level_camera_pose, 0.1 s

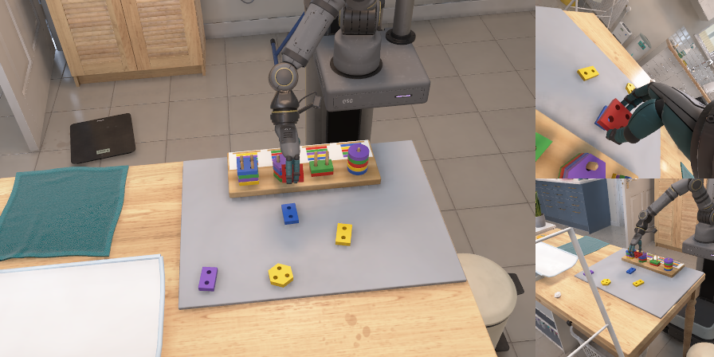R 11 943 971, 0 100 -1, 2 -1 -100, 45, tips 12 9 104, 18 66 105, 3 67 105. Base. Camera 1813, -4 70 71, 100 5 0
R503736493500600499502499400045t500500500i500500500m500500500 B500500500

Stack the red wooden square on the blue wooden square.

R489734501500600499505499400030t501515498i499490499m500494499
